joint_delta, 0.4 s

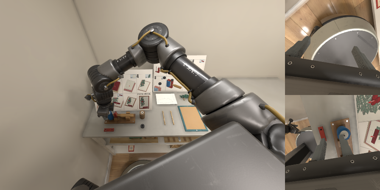R joints 103 -4 -114 97 -54 4 -57, 471 65 935, 8 18 -98, 93 -36 0, 34. L joints 18 -9 138 45 13 -39 -122, 114 251 378, 12 -23 -97, 36 -89 26, 110. Torso joints 751. Head -22 49. Camera 122 -29 1445, 61 -25 -75, -37 -93 0

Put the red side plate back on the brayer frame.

R419570482638629261491500 L500500500499500501500500
